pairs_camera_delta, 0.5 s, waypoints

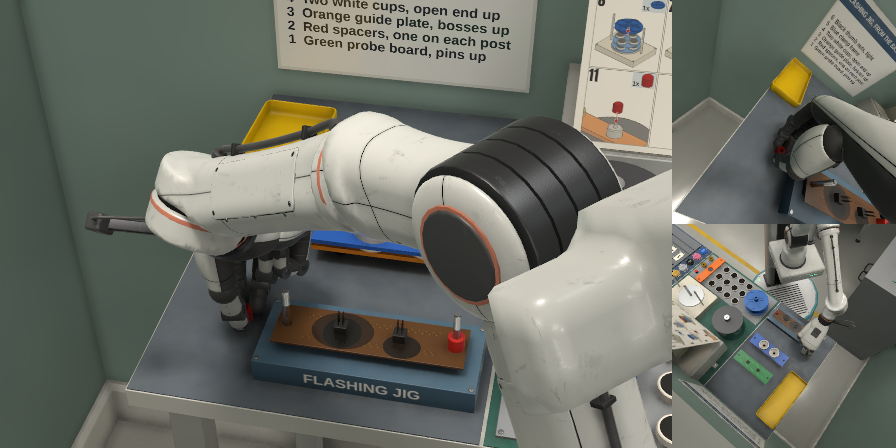R -105 94 1270, 3 78 63, 23 -62 75, 8, tips 22 51 176, 34 81 178, 9 81 178, -15 61 79, -31 59 72. Base. Camera 892, -3 -77 -63

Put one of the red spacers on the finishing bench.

position x=+0 y=+1 z=+0 grip=+13 thumb thumb_x=+0 thumb_y=-7 thumb_z=+0 index index_x=+0 index_y=+8 index_z=+0 middle middle_x=+0 middle_y=+9 middle_z=+0 ring ring_x=+0 ring_y=-1 ring_z=+2 little little_x=+0 little_y=-1 little_z=+2 | base forward=+0 left=+0 turn_left=+0.0
